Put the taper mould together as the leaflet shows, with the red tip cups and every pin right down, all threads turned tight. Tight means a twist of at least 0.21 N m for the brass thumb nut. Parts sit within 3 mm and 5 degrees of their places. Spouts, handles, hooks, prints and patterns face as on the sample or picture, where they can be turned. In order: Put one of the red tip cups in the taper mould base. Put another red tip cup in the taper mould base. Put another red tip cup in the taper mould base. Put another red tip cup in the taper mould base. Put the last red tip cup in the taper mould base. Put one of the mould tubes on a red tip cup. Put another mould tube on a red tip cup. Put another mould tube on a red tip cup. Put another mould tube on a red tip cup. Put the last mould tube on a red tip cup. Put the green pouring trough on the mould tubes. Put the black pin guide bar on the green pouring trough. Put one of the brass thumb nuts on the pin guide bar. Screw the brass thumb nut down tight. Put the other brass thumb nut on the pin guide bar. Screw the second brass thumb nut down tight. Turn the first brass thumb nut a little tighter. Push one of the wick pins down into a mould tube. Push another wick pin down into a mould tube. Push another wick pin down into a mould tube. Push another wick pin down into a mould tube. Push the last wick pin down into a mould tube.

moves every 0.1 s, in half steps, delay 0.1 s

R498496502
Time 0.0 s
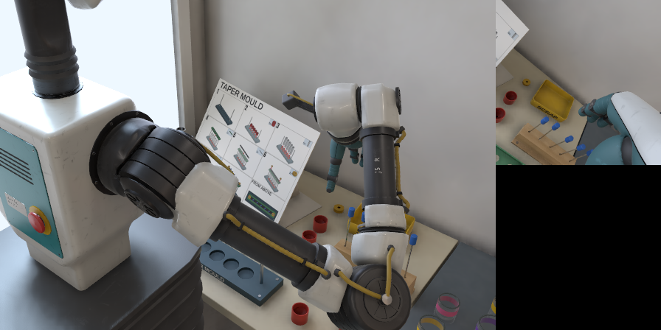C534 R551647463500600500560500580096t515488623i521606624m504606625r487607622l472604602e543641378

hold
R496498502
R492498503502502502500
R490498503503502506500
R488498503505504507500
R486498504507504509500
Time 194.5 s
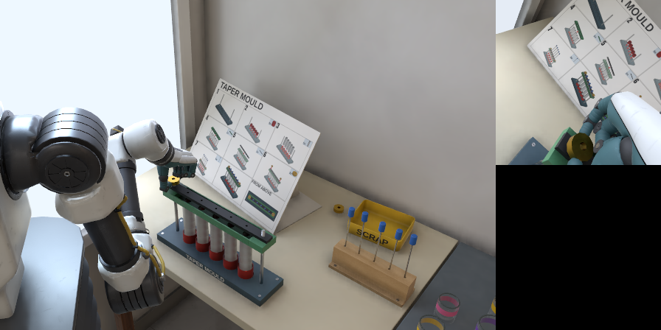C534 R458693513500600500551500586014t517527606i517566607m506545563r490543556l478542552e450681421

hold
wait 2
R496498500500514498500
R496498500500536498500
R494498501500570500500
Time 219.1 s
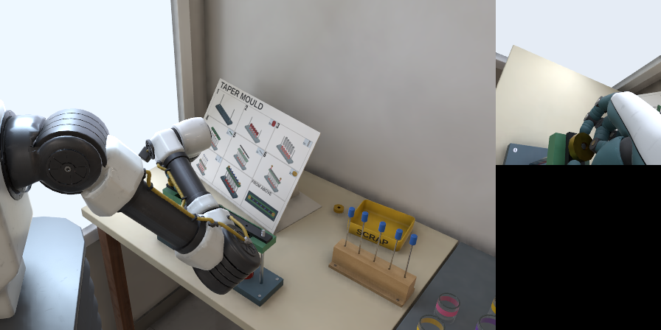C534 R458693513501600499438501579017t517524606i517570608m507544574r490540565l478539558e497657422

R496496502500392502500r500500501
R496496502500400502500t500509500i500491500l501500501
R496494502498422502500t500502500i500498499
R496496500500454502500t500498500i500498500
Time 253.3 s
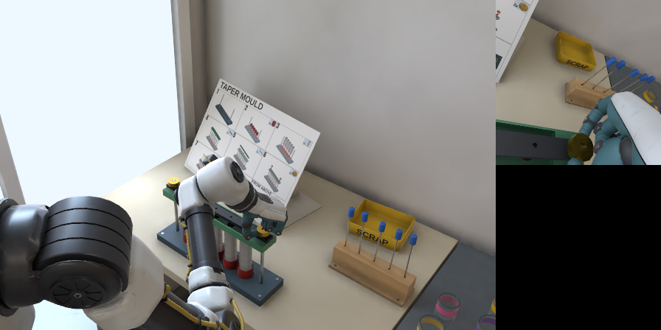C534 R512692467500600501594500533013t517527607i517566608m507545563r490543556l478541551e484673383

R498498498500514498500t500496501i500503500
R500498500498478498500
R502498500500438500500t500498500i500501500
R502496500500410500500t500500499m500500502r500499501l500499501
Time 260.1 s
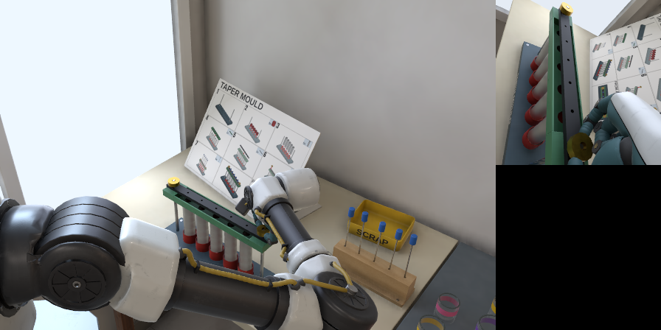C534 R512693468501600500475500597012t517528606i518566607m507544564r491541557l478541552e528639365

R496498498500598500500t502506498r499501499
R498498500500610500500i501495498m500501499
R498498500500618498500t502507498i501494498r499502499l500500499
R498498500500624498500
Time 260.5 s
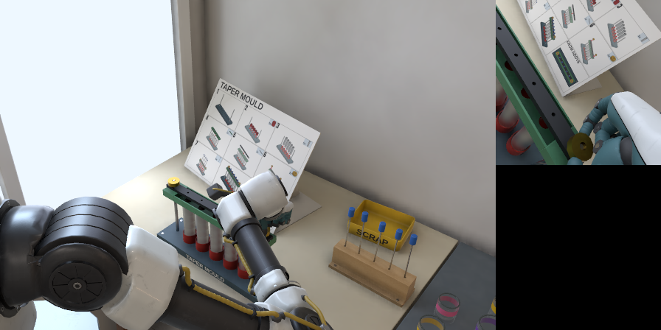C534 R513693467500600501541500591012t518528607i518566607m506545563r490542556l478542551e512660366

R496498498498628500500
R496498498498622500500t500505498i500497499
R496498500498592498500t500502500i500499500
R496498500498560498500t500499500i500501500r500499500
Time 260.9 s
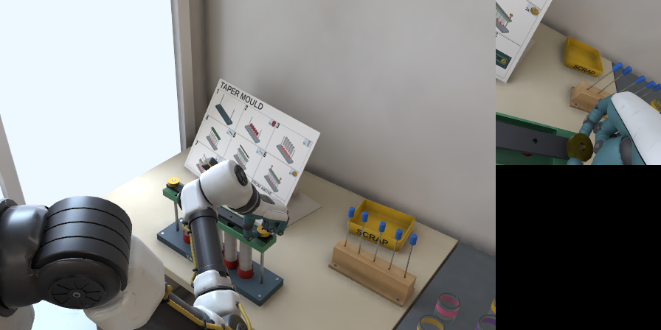C534 R512693467500600501593499538013t517527607i517566608m506545563r490543556l478542551e486673381

R498498500498530500500t501497500i500503500
R498498498t501497499
hold
hold
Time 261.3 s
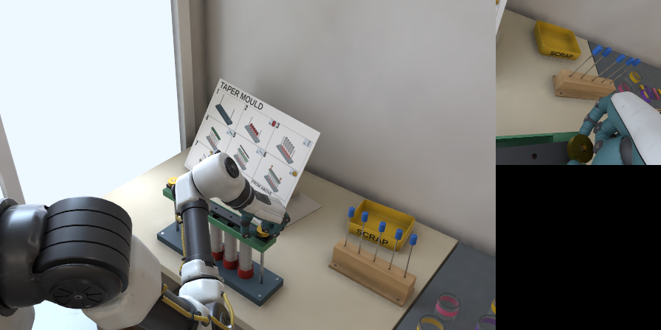C534 R512693467500600501597500525017t518524606i517569608m506545563r490542556l478542551e483673385

R496496500498498500500m500500502r500500502l500500501
R496496500498484500500m500499506r500499504l500499503
R496498500498466500500t499500500m500500506r500501505l501498506
R500498498500430500500m500500506r500499506l501499503
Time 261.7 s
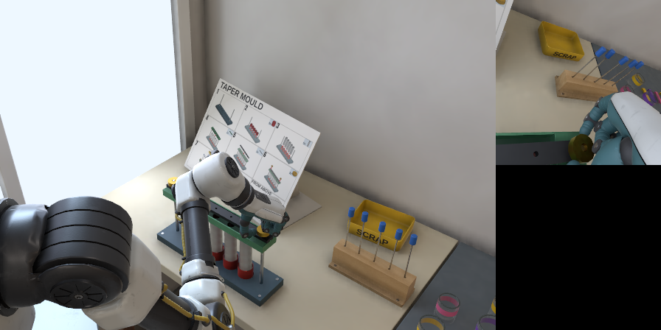C534 R512693468500600500594500535017t518524606i517569608m506544568r490541560l478540554e484673383

R502498498500400500500i500501500m500500505l500500502
R502496498500378500500m500499504r500498503l500500502
R498494498500376500500r500500502
R496494498500378502500t500501500r500500502
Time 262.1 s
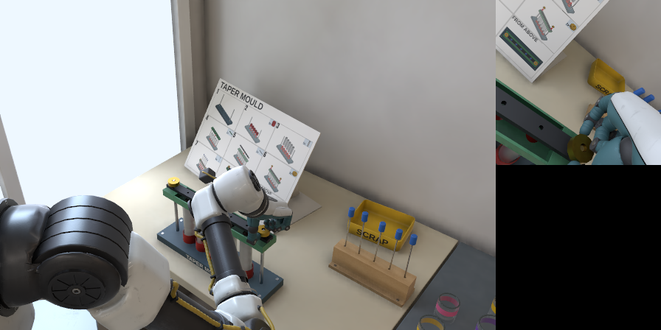C534 R513693467501600499548500588018t517524606i517570608m506543573r490540565l478540557e508663368

R494496501500384504500m500500501l501500502
R494496503500396504500
R496496502500408502500
R496496502500416502500l500499501
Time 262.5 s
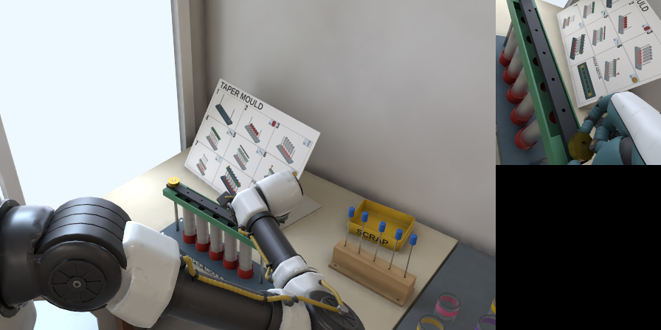C534 R512693467501600499480501598017t517524606i517570608m506543574r490540566l479540559e527641365

R498496502500420502500
R498496502500420502500
R498496502502418502500
R496496500500412502500
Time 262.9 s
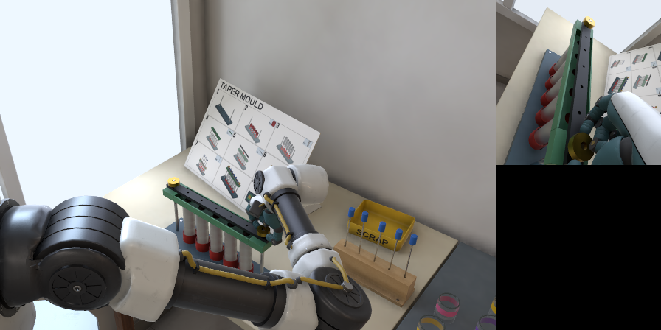C534 R512693468501600499433501574017t517525606i517570608m506543574r490540566l478539560e526641372

R496496500500402500500
R494496501500402500500t501509500i501491500
R494496501500420500500t500502500i500498500
R494496499500454500500t500503499i500497499m500500498r500501498l501501498
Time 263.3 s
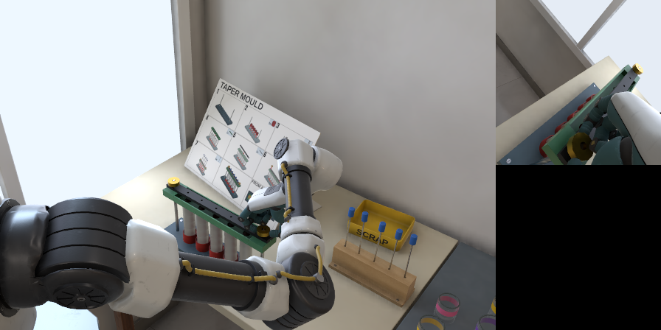C534 R512693468500600500403500524013t518527607i518567608m506543574r490540566l478539560e515647389

R496498496500494498500t500505497i501496497m500500497r500500497
R500498496500534498500m500500497r500500497l501500497
R502498496500572498500t500508497i500495498m500500497r500500497l501500498
R502496496500596498500i500495499m500500497r500500497l500500498
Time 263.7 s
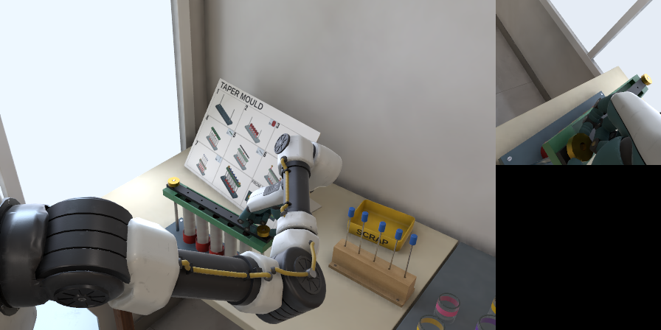C534 R512693468500600500407500537012t517527606i518566607m506544571r490540563l479539557e518647385

R500496496500598498500t501506499m500500497r500500497l500500498
R498496498500590500500m500500497r500500497l500500498
R498498498502584500500m500500497l500501498
R498498498502582500500t502506498m500500497r500501497l500501498
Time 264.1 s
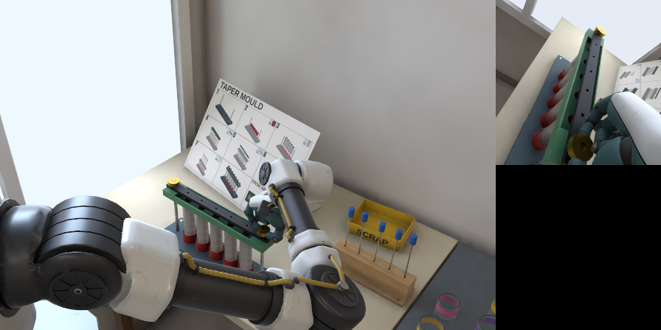C534 R512693468500600499445501583012t516528606i517566607m507544567r490540559l479540554e527639370

R496498498502580500500
R496498498502582500500m500501498l500501498
R496498498502592498500
R498498498500604498500m500501498r500501499
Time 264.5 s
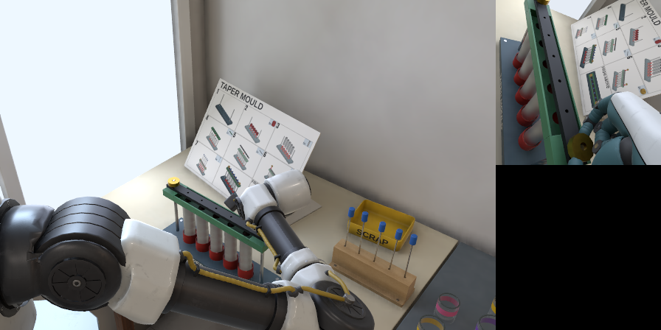C534 R512693467500600499496501600012t517528606i517566607m507544564r490541557l478541552e525644364

R498498500500616498500
R498498500500620498500
R498498498500624498500r499502499
R496498498500628498500r499501499
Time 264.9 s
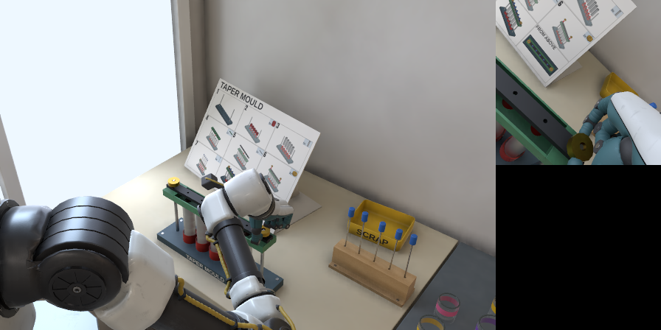C534 R512693467499600500567500575012t517528607i517566607m507545563r490542556l478541551e501668371

R496498498498610496500t500503499i500498499
R496496500498580496500t499500500i500501500r501499500
R498496500498534498500t500497500i500502500
R498498498498494498500i500502500
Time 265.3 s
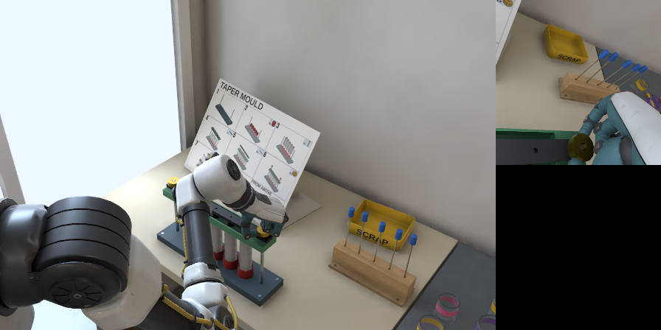C534 R512693467500600501596500529014t516527607i517567608m507545563r490542556l478542551e483673384

R500498498498450500500t501497500i500502500
R502498498498410500500t500499500
R502496500500386500500m500499505r500499504l500499501
R498496498500376500500m500499506
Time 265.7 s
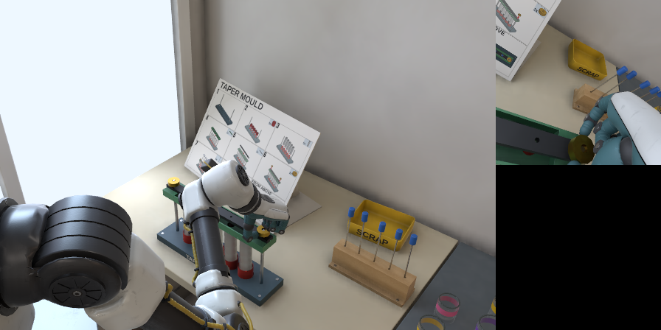C534 R513693468500600499571500570018t517524607i517569608m507544564r491541557l478541551e497669373

R496494498500376500500r499499504l500499501
R494494501500378502500l500500502
R494496503500388502500m500500503r500500502l501499505
R496496502500402502500m500500504r500500502
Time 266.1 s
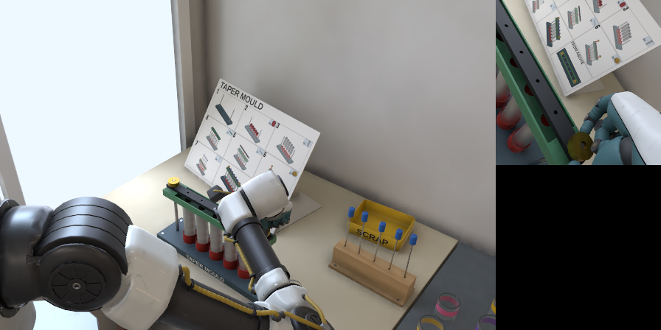C534 R512693467501600499501501600017t517524607i517569608m507544569r490540561l478540554e523647364

R496496502500414502500r500500502l501499504
R498496502500420502500m500500502r500500502
R498496502500420502500m500500502r500500502l500500502
R498494502500418502500r500500502
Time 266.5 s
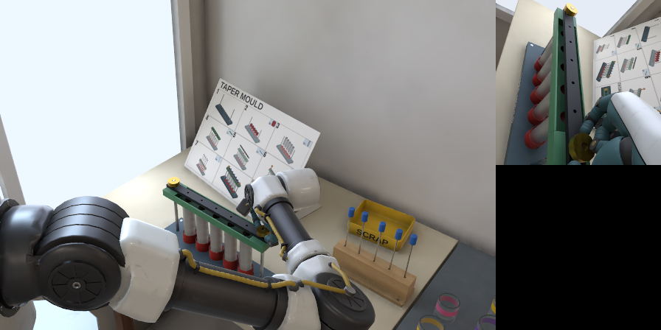C534 R512693468501600499448501586017t517524607i517569608m506544573r490540564l479539558e527639369

R496496500500416502500r500500502l500500501
R496496500500406500500
R496496500500398500500t501505500i500495500
R494496501500412500500
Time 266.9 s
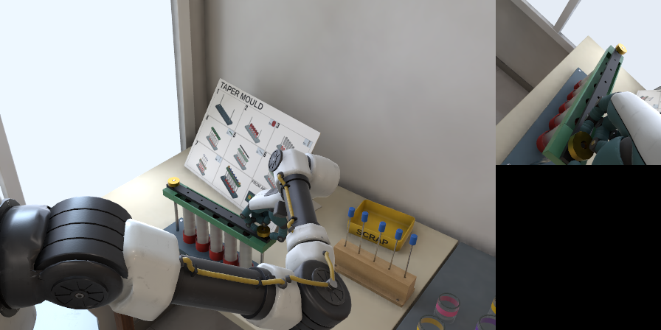C534 R513693468501600500409501541016t517525607i517569608m506544574r490540566l479539559e519646384

R494496499500440500500i500500499
R496498496500480500500t499499499i500499499
R498498496500516500500t499502498i500497498m500500499r500500499l500500499
R502498496500560498500t500505497i501494498m500500497r500500497l501500497
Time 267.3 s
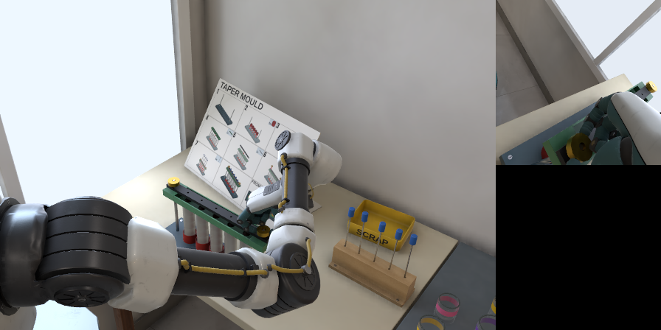C534 R512693468500600500402500522014t517526606i517567607m507544574r490540566l479539559e514648390

R502496496500588498500t500504499i500496499
R500496496500598498500m500500497r500500497l501501497
R500496496500592500500t501503499i501496499m500500497r500500497l501500498
R500498498502584500500t501504499i501495499m500500497l500500498
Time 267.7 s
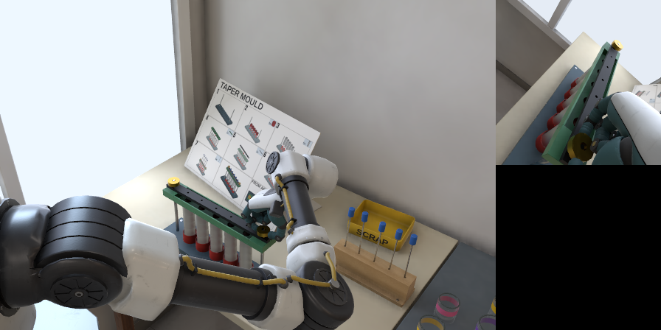C534 R512693468501600499430501572012t517527606i517566607m507544570r490540562l479540555e525642373

R498498498502582500500i501494498m500500497r500500497l500500498
R498498498502582500500m500500497l500500498
R498496498502582500500m500500497r500501497l500501498
R498498498502586500500m500500497l500501498
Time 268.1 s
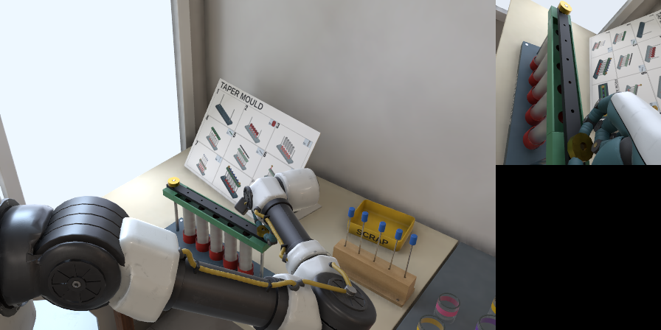C534 R512693468500600499477501597012t517528606i518566607m507544566r490540558l479540553e527640365

R498498498502596498500
R498498498500610498500m500501498r499501499l500501499
R498496500500618498500
R498498500500624498500
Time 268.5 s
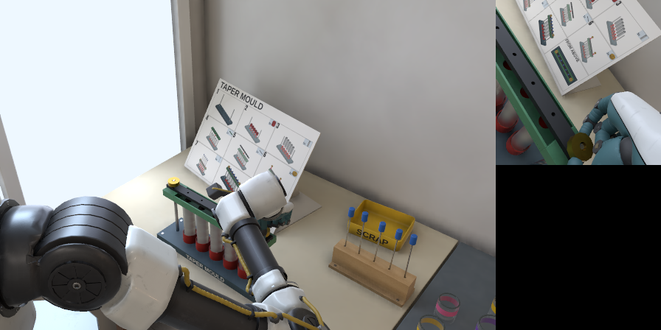C534 R512693467499600500543500590012t517528606i518566607m507545563r490542557l478541551e511661366

R498498498500626498500r500501499
R496498498500616498500t500503499i500497499
R496498498498592498500t500501500i500499500r500499500
R496498500498558498500t500498500i500502500r500499500
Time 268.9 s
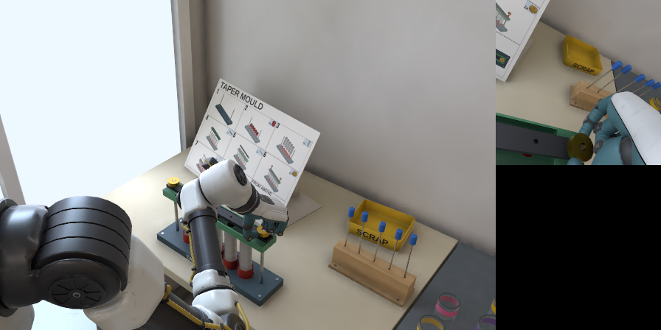C534 R512693467500600501593500537013t517527607i517566608m507545563r490542556l478541551e486673382

R498496498498528498500t500496501i500503500
Rt500497500
R498496498
Rm500499505r500499504l500499503
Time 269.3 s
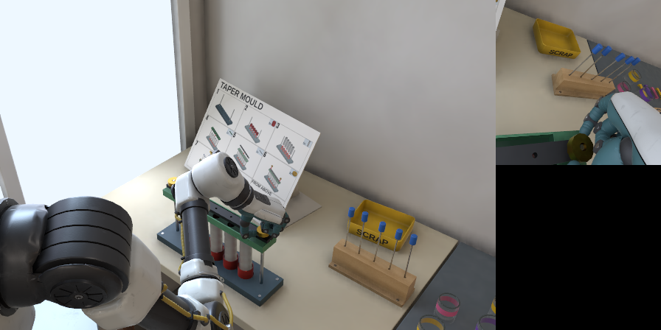C534 R512693467500600500597500525018t517524607i517569608m507545563r490541556l478541551e482673385

Rm500498507
R498496500500488500500m500498507r500501505l501497504
R500496500500472500500m500500506r500500505l501499505
R502498498500440500500
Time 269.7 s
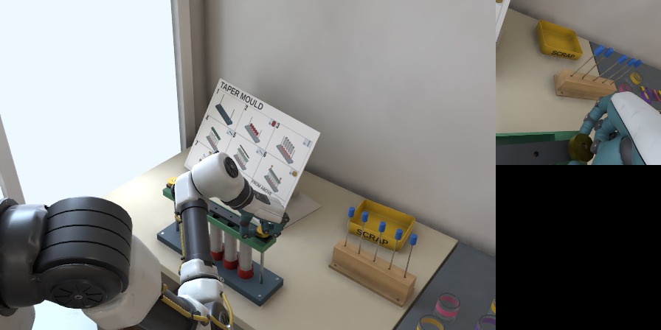C534 R512693467500600500595500532017t517524607i517569608m507543571r490541562l479539556e484673384

R502498498500406502500m500501503r500499503
R500496498500382502500r500500502l500500502
R498494500502376502500
R496496500502376500500t500501499
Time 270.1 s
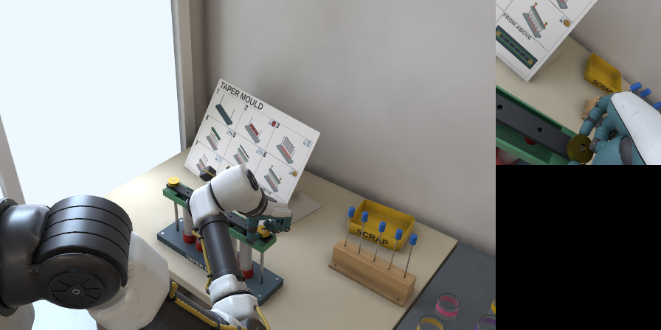C534 R513693467500600499553500585017t517524607i517569608m507544574r490540566l479539559e506664368

R494496501500382502500
R494496501500392502500
R496494502500404502500
R496496502500414502500
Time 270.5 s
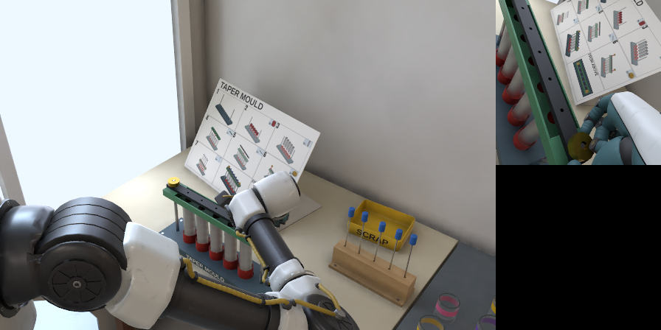C534 R512693467501600499484501599017t517524606i517569608m507544574r490540566l479539560e526642364

R498496502500418502500
R498496502500418502500
R498494502502418502500
R496496500500416502500
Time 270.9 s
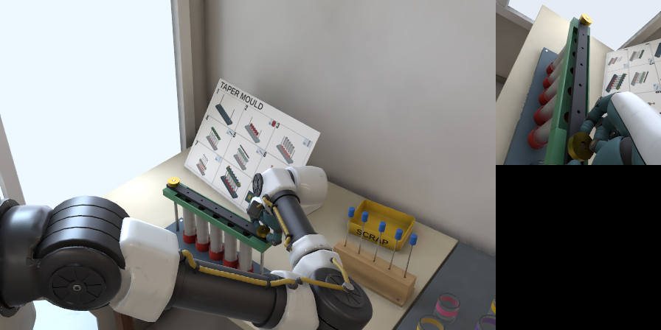C534 R513693468500600499436501577017t517524606i517569608m507544574r490540566l479539560e526640371

R496498500500406500500
R494498501500400500500t501506500
R494496501500414500500t500504501i500499500
R494496499500442500500t500502500i500496499m500500499r500500499l500500499
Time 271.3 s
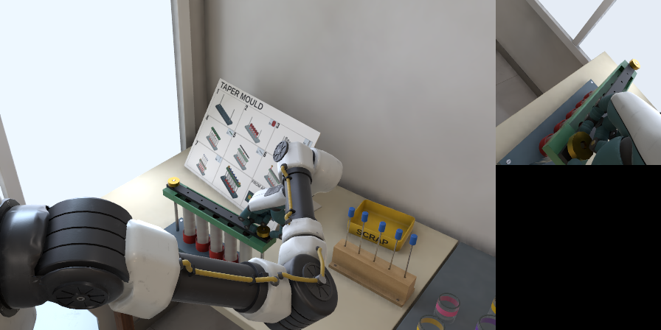C534 R512693468500600500404500527014t518527607i517569608m507544574r490540566l479539560e515647388

R496496498500484500500t500503498i501494498m500500497r500500497l501500497
R498496496500522498500t500505498
R502498496500562496500t500507498i501495499m500500497r500500497l501501497
R502496496500590498500t500505498i500497499m500500497r500500497l501500497
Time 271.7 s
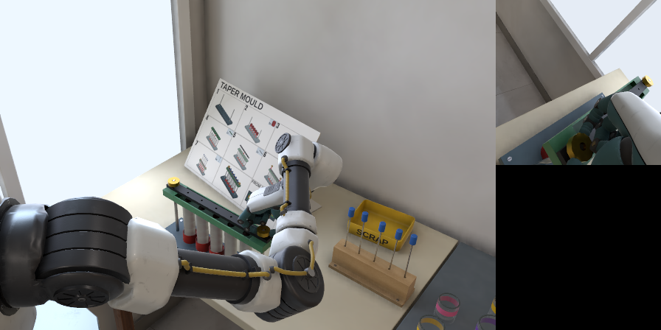C534 R512693468500600500406500534012t517527606i518566607m507544571r490540563l479539557e517647386

R502496496500598500500t501504499i500498500m500500497l500500498
R500496498500590500500m500500497r500500497l500500498
R498498498502584500500t501504499i501496499m500500497l500500498
R498498500502582500500t501505498i501495498m500500497r500501497l500501498
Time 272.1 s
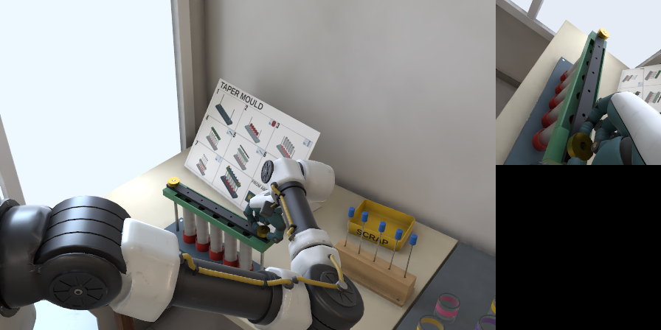C534 R512693468500600499442501581012t517528606i518567607m507544567r490540559l479540554e527640370

R498498498502580500500t500504498m500500497l500501498
R498498498500582500500t501505498
R496498498500588500500i500496499m500501498r499501499l500501499
R498498500500600500500t501504499l500501499
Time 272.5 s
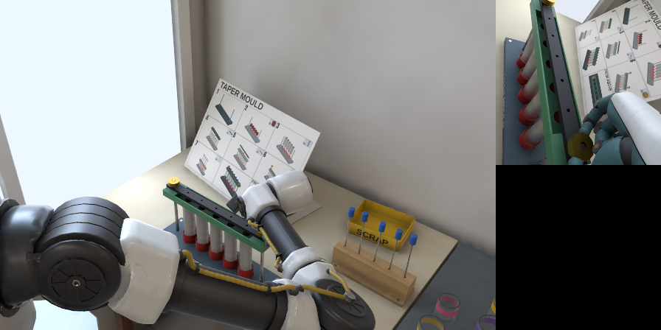C534 R512693467500600499492501600012t517528606i518566607m507544564r490541557l478541552e526643364

R498496500502610498500r500501499
R498496500500618498500t501505498i500495498r500501499
R498498500500626498500i501495498
R498498500498628500500t501507498i501494498
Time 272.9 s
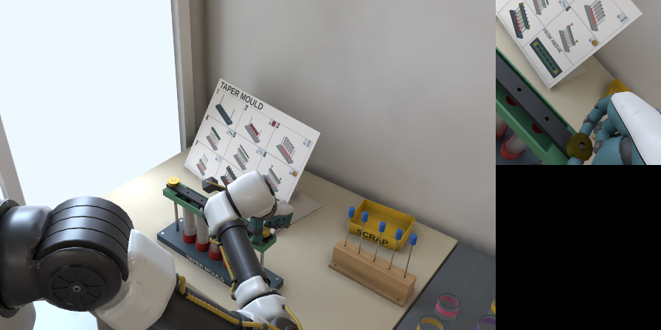C534 R513693467500600501562500579012t518528606i518565607m507545563r490542556l478542551e503667370

R496498500498616498500t500504499i500497499
R496498500498588498500t500501500i500499500
R496498500498550498500t500498500i500502500
R498498500498506500500t501497500i500503500
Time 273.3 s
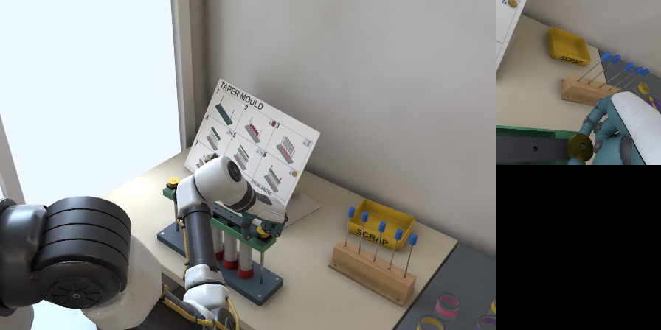C534 R512693467500600501595499530014t517527607i517566607m507545563r490542556l478542551e484673383

R500498500498464500500
R500498498498422500500t500499500
R500496498500392500500
R500496498500376500500
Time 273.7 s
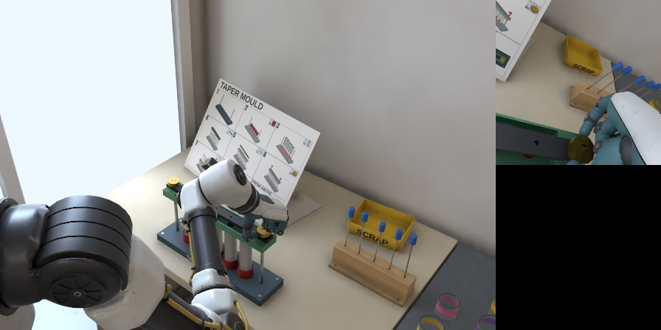C534 R513693468500600500575500566018t518524607i517569607m507545563r490542556l478542551e495670374

R498496498500374500500t499500499
R496496500498380502500
R494496503498384502500m500499503r500499502l500499502
R494496503500398504500m500499507r500499504l500499503
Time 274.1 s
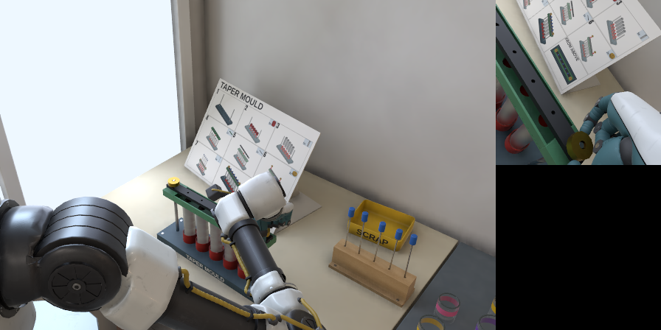C534 R513693467501600499506501600018t517524606i517569607m507544564r490542557l478541551e522649364

R494496503500410504500l500499503
R498496502500418502500r500500503l500500503
R498494502500418502500m500500502
R498496502500420502500m500500503r500500503
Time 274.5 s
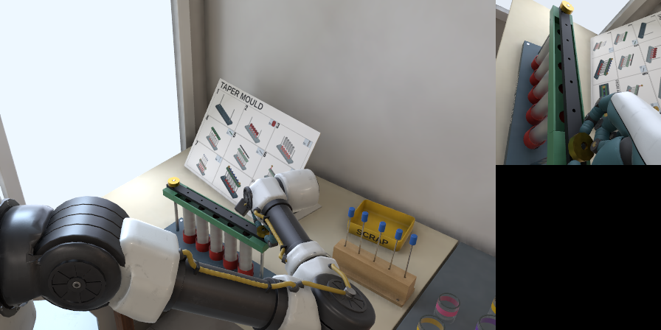C534 R513693468501600499451501587017t517524606i517569607m507544570r490541561l478541555e528639368

R496496500502418502500l500500502
R496496500502410500500r500500502
R496496500500400500500t500501500i499500500m500500502r500499503l501498504
R494496501500406500500t501509500r500499503
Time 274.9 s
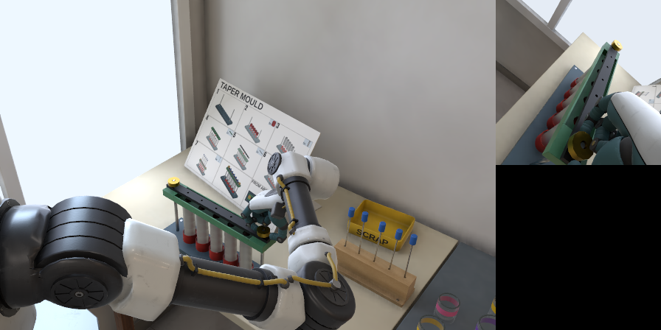C534 R513693468500600500411500546017t517524606i517569608m507544573r490541564l478540558e520645382

R494496499500428500500t500502500i500498500m500500501r500499501l501499501
R498496498500468498500t500503499i501495499m500500497r500500498l501500498
R498496498500506498500t500504498i501494498r500500497
R500498496500548498500m500500497r500500497l501500497
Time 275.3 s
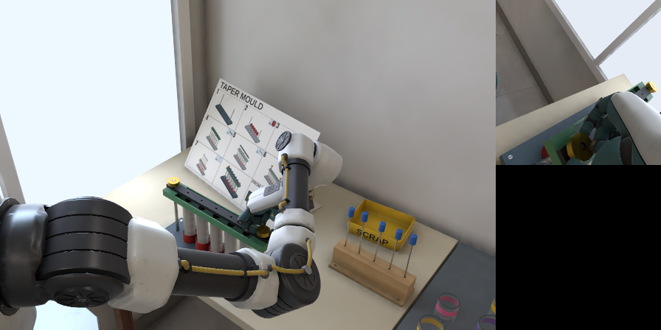C534 R512693468500600500402500520013t518527606i517566607m507544572r490540564l479539558e514648391

R502498496500580498500t500507498i501495498m500500497r500500497
R502496496500596500500t500503499i500498500m500500497r500500497l501500497
R500496496500594500500t501503499i500497500m500500497r500500497
R498496498500588500500m500500497r500500497l500500498
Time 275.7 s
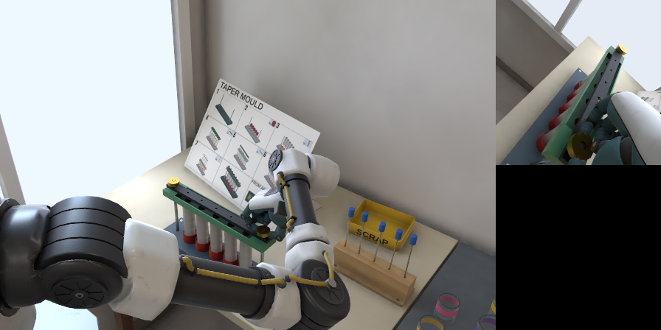C534 R512693468500600499427501568012t517528606i517567607m507544568r490540560l480539555e524642374

R498498498500584500500t501504498i501495498m500500497l500501498
R498498500502582500500t501505499m500500497r500501498
R498498498502582500500t501504499i501496499m500500497l500501498
R498496498502582500500t501502499i500497499m500501498l500501499
